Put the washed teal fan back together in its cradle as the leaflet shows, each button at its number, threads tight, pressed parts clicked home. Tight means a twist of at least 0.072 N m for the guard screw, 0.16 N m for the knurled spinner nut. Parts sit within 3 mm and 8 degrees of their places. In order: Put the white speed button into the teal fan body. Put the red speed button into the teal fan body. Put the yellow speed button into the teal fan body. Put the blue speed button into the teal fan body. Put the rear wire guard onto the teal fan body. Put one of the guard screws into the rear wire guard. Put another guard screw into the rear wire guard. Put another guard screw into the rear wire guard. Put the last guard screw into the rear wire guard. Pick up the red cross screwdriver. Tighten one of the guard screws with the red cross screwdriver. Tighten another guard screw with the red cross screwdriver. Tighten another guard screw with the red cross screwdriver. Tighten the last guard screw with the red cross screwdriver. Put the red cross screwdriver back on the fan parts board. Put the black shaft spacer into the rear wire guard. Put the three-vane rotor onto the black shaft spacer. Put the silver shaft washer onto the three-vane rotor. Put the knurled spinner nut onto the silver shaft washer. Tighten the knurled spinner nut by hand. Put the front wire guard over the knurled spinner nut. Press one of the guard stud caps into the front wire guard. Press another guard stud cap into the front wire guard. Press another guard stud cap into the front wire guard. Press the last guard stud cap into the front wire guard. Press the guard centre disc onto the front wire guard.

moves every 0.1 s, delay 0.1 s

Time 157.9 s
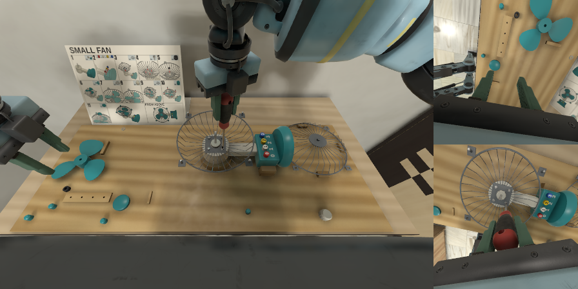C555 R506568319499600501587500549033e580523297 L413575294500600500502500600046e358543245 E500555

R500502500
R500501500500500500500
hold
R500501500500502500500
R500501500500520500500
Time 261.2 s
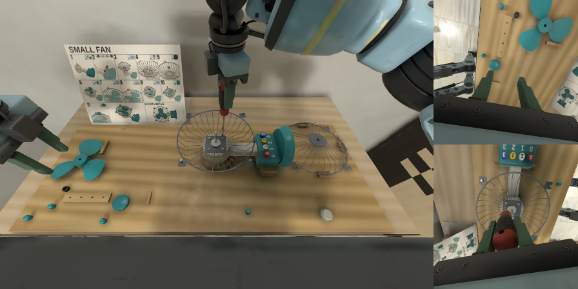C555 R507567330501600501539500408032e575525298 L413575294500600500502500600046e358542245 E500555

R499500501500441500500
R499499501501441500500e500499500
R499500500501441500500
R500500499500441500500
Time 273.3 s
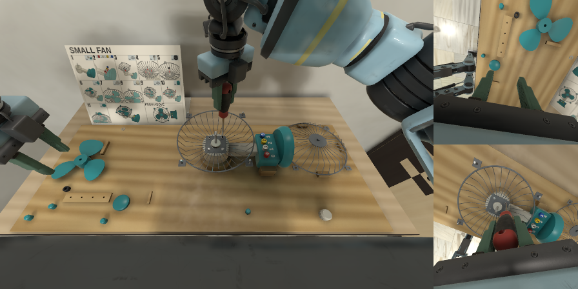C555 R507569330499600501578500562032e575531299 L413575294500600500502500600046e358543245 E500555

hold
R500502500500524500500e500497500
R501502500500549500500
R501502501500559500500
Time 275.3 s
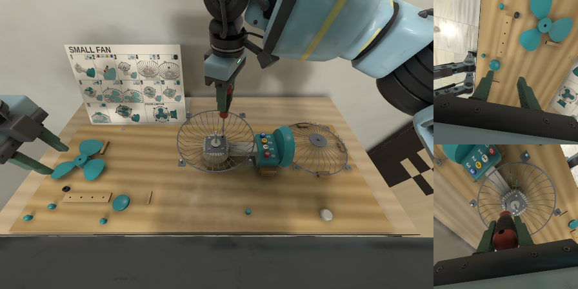C555 R507569330501600499456500410032e575527298 L413575294500600500502500600046e358542245 E500555

R500501500500509500500
R500502500500519500500
R500502500500523500500
R500502500499522501500
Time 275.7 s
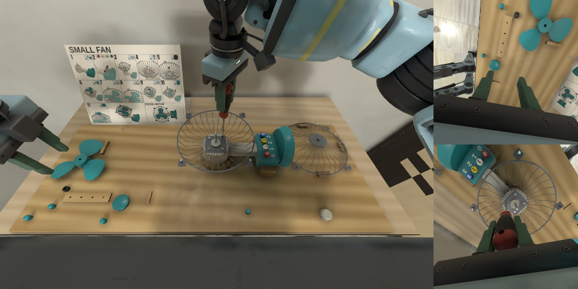C555 R507569330501600499442500419032e575527298 L413575294500600500502500600046e358542245 E500555

R500502500499515501500
R500502500500507500500
hold
hold
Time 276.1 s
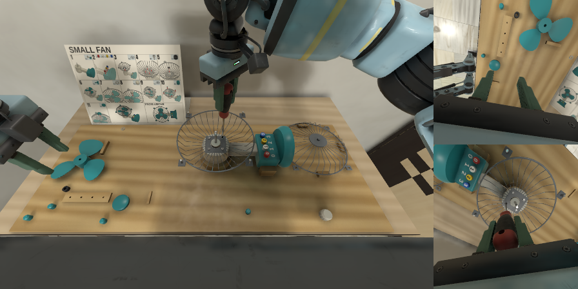C555 R507569329501600499429500429032e576527298 L413575294500600500502500600046e358542245 E500555

R500490500
R500477500
R500464500e495471495
R499461499501499501500e498467492 L502499500500500499500
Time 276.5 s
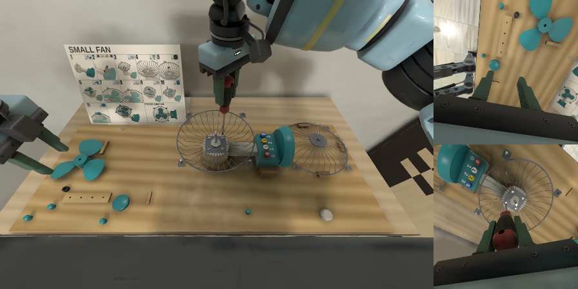C555 R507562329501600499428500430032e575525298 L413575294500600500502500600046e358542245 E500555

R499462496504494506500 L515494504500500495500
R500469492508487511500 L530487509500500491500
R501486489511482517500 L544481514500500487500
R500503487512478521500 L552477516500500483500
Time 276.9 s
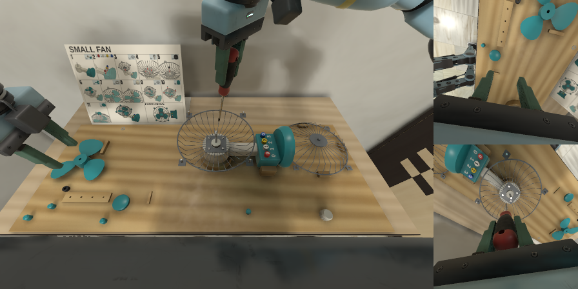C555 R507548327489599507438499421032e579515295 L422571296509600500502500600046e359543249 E500555

R499511485511476523500 L556475517500500482500
R498512483509476524500 L557474517500500481500e520500534
R499511482507477524500 L557474517500500481500e521499532
R499510482505478523500 L556474517500500482500
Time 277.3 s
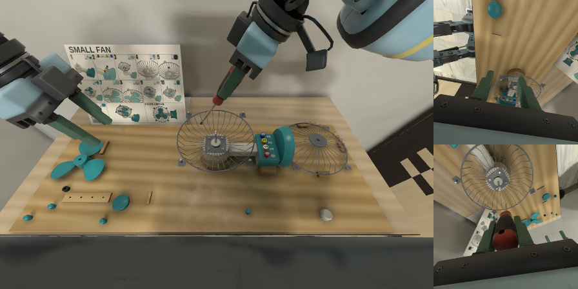C555 R506552320453587512470497405032e598528291 L446560303536593499502500600046e367544265 E500555

R499511485503482519500 L556473517500500482500
R500510489501487515500 L556473517500500481500
R500506494500492508500 L555477516500500482500
L553483515500500484500e526505523
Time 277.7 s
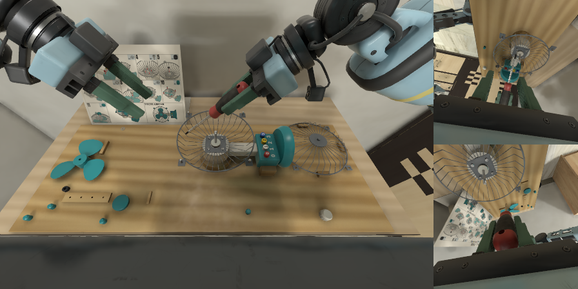C555 R506557314430572501494496400032e610544286 L470549310559581498502501600046e379545278 E500555

L546497511501500488500
L538510506501499493500
L528516502
L518515501500500499500
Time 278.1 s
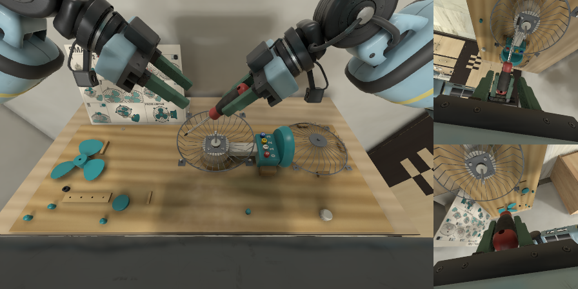C555 R506557314430572501496496400032e610545285 L489549314570571499502500600046e389549287 E500555

L508510500
hold
L500500500
L500500500
L501501500
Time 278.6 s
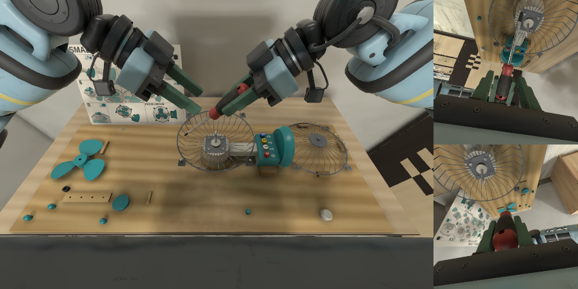C555 R506557314430572501496496400032e610545285 L492552314571571498502500600046e392551288 E500555

L507505501501499498500
L515510503501499497500
L520515503
L521516502500500498500
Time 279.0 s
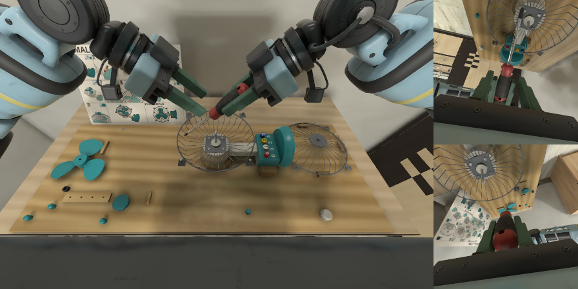C555 R506557314430572501496496400032e610545285 L496554314572569500501499600046e393553289 E500555

L517514501
L512512500
L506507500
L502502500
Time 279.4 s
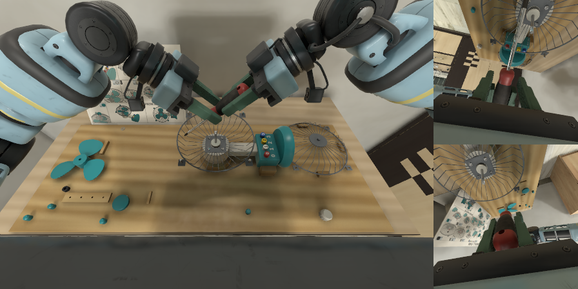C555 R506557314430572501496496400032e610545285 L503560315573568500501499600046e398557290 E500555

hold
L500500500500500500460
L500500500500500500460
L500500500500500500460
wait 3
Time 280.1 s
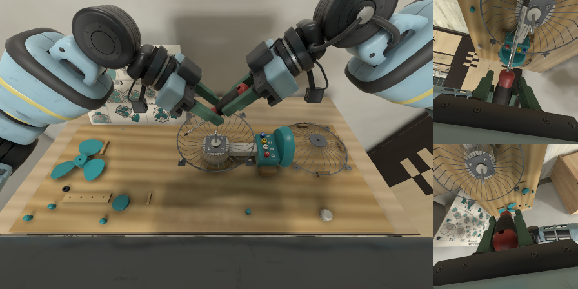C555 R506557314430572501496496400032e610545285 L504561315573568500501499600046e398557291 E500555

L500500500500500500461
hold
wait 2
R500500499500500500520
hold
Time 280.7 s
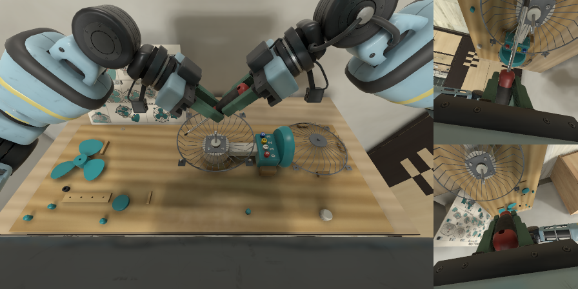C555 R506557314430572501495497400032e610545285 L504561315573568500501499600026e398557291 E500555

hold
hold
hold
hold
R510490500
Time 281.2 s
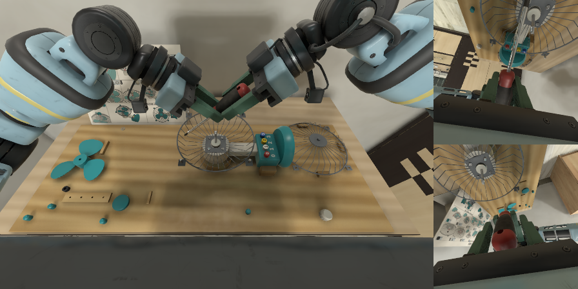C555 R506557314430572501496497400052e610545285 L504561315573568500501500600026e398557291 E500555

R521479500
R531470500
R538469498500500499500e521484484
R546485493500500493500
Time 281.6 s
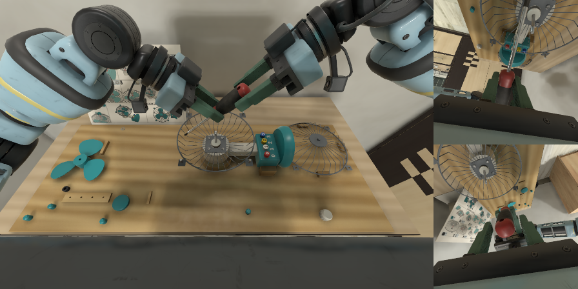C555 R514549314430572501495497400052e614542282 L504561315573568500501499600026e398557291 E500555

R551507488500500487500
R553521485499500484500
R553526484499501483500 L499501498500500501500
R553528483500501482500 L495504487500499507500
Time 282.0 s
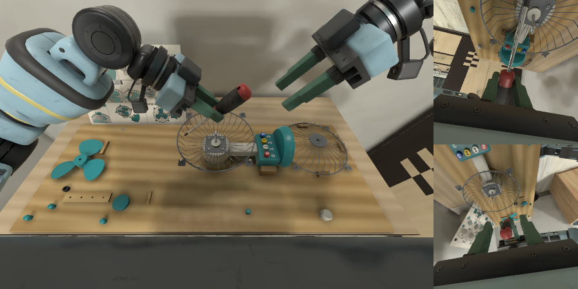C555 R535549309442581501494497400052e625538272 L504561315573568500501499600026e398557291 E500555

R553528483500500482500 L491510474500497515500e496481502
R554527483499500482500 L488518462500497521500
R554526483499500482500 L485526457499497524500
R552526484500500482500e517497469 L485533458498497523500
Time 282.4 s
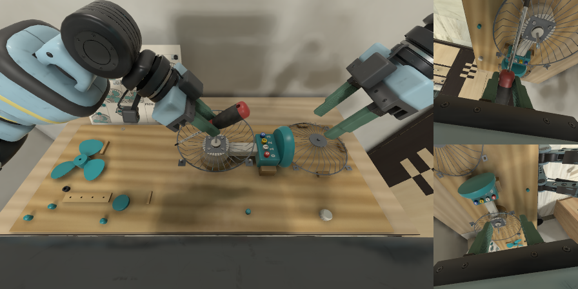C555 R558560302465594501493498400052e634539260 L500565305559580502498499600026e398551291 E500555

R549524485500500483500e515498470 L486538462498497521500
R544521487500501485500 L487542466498497519500
R538518488500501487500 L489544469498497518500
R530514491500500490500 L491547474498498515500
